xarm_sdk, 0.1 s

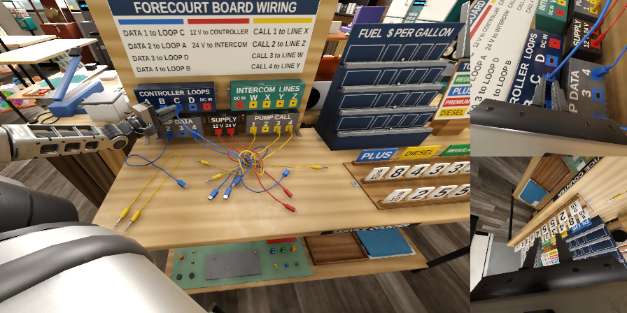R 444 -330 242, 64 0 -77, 0 100 0, 27. L 472 526 174, 99 -14 0, 0 0 -100, 13. Base. Head 32 43. Camera 109 43 471, 62 38 -68, 52 -85 0
right.set_servo_cartesian([443.8, -330.3, 241.7, 180.0, 39.9, 179.9])
right.set_gripper_position(212)
left.set_servo_cartesian([472.3, 526.2, 173.9, -90.0, 0.2, -97.9])
left.set_gripper_position(97)
base.move(0.0, 0.0, 0.0)
head.move(31.6, 43.0)

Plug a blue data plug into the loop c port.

right.set_servo_cartesian([444.8, -329.9, 241.3, 180.0, 39.8, 179.9])
left.set_servo_cartesian([474.8, 527.6, 173.0, -90.4, -0.1, -97.4])
left.set_gripper_position(205)
base.move(0.1, 0.0, 0.0)
head.move(31.4, 43.0)
